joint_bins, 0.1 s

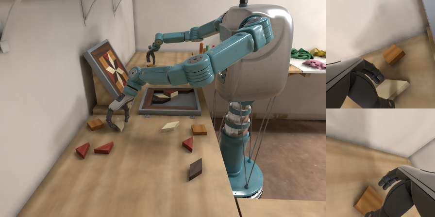R joints 57 53 -47 56 35 -62 58, 578 -592 45, -1 0 -100, 60 -80 0, 68, tips 15 6 124, 21 88 125, 4 88 125. L joints 73 37 -82 72 35 -72 88, 627 326 26, 0 1 -100, -75 -67 0, 52, tips 15 -13 124, 21 -80 125, 4 -80 126. Torso joints 297. Base. Camera 390 1122 519, 5 -88 -47, -100 -5 0

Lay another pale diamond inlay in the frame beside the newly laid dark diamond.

128 128 128 128 128 128 128 181 128 128 128 128 128 128 128 128 128 128 128 128 128 128 128 128 139 128 128 128 128 128 128 128 128 128 128 128 128 128
